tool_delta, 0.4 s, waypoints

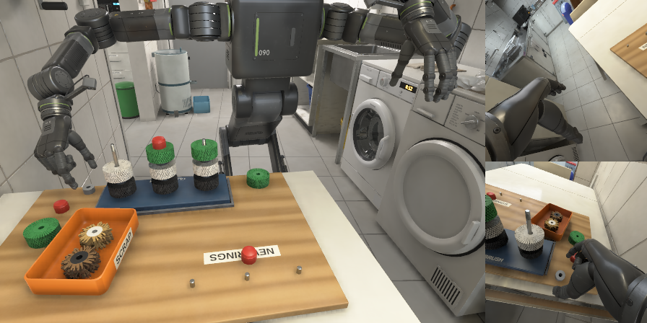R -369 352 556, 34 94 -1, -3 0 -100, 48, tips 15 4 124, 15 89 125, 6 43 74, -10 40 66, -21 40 59. L 371 162 615, 0 100 0, -20 0 98, 96, tips 15 12 123, 21 -106 124, 4 -106 125, -13 -107 122, -28 -104 102. Base. Camera 421, 0 49 87, 100 -1 0

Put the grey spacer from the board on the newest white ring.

R486499535500500500479t500515500i500485500m500500500r500500500l500500500 L500500500 B500500500
